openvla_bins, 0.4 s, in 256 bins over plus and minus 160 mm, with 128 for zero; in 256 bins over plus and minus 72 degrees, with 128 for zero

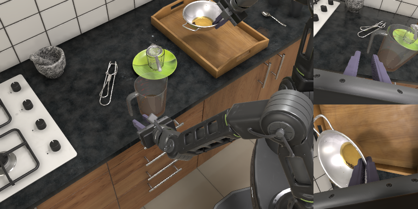R 247 -328 1465, -32 25 91, 62 79 0, 7. L -54 56 1223, -46 -25 85, 83 -45 32, 28. Camera 1115, -3 -62 -78

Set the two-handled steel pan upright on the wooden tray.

134 124 168 129 145 150 0 128 128 128 128 128 128 65
